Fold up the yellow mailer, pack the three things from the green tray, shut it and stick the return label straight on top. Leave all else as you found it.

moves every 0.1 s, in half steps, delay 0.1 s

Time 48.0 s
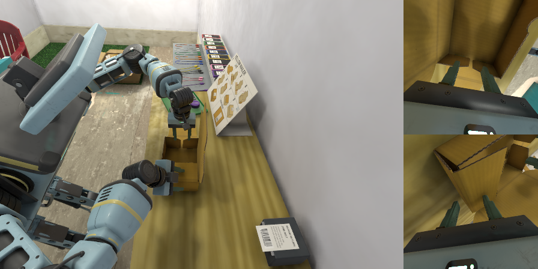C543 R494664364553572545499448585054e447615265 L491666420503600500400503495050e437602475

R503502500500500500500 L500520506
hold
hold
R501504501
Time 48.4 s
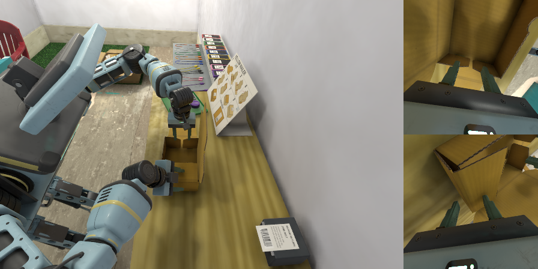C543 R494664363553572545499447585054e447616265 L491666420503600500400503495050e437602475

R502504504494500500490
R500504511480500501500 L500522506
R501506520465500500492
R499512521455500498500e532450585 L500524506
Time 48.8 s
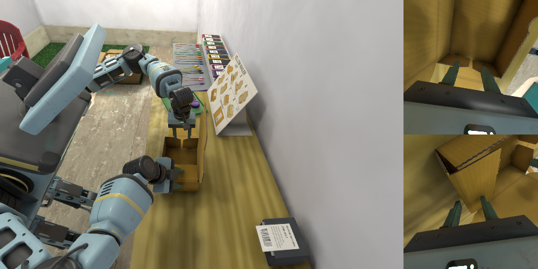C543 R494665366554578532499463593042e450612272 L491666420503600500400503495050e437602475

R500520514449500499500
R500530506448500500500 L499526504
R501540501448500500500
R504542493450500500500
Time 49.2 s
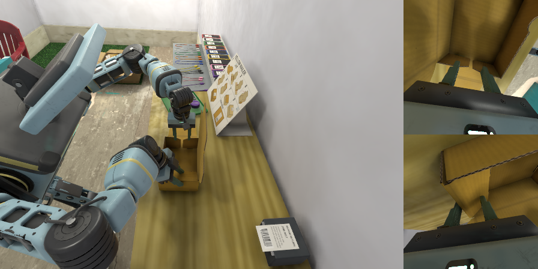C543 R494670367554584504499496600042e456604292 L491666420503600500400503495050e437602475

R504540487456500500494
R504532484473500499500
R502524486487500499486
R503514489
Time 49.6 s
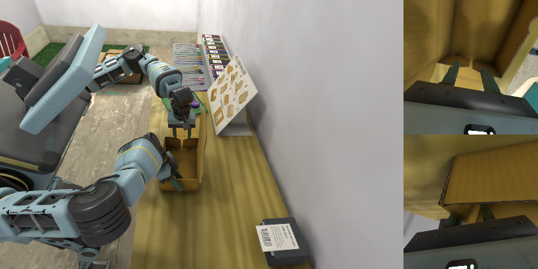C543 R494675365555583487498517599029e458604301 L491666420503600500400503495049e437602475

R502512486497500503490 L499526504500500503500
R502512486496502502490
R502510486496502502490
R503508489
